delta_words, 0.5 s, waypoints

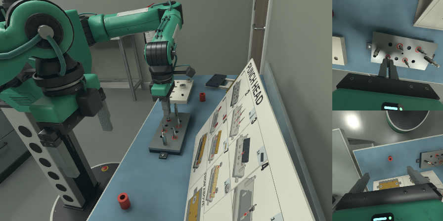R -173 241 286, 0 100 0, 26 0 97, 110. L -47 392 606, -1 100 0, -27 0 -96, 6. Base. Camera 454, -7 54 84, 99 13 0

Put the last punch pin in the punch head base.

R right 0 L down 6 tipaway 0 close 6 B500500500
